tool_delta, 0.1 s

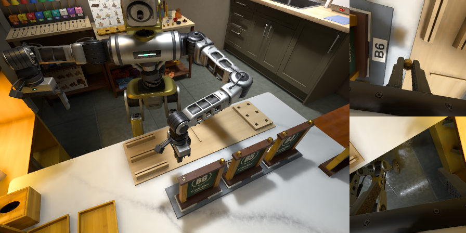R -495 479 533, 0 100 0, -99 0 -16, 110. L 7 648 408, 0 100 0, -41 0 91, 16. Base. Camera 1512, -1 71 71, 100 1 0

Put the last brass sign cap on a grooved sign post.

L510471456500500500484 B500500500
